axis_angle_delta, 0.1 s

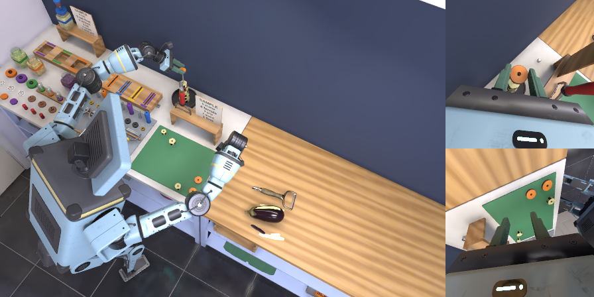R 611 -204 180, -26 26 -93, -94 -30 18, 44. L 771 289 266, 62 -45 -65, -59 -81 1, 36. Base. Camera 100 -737 1612, 35 34 -87, 77 -64 5

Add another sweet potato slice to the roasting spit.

right position: 0.0 0.0 0.0
left position: 0.1 0.0 -1.2; gripper: 3.0
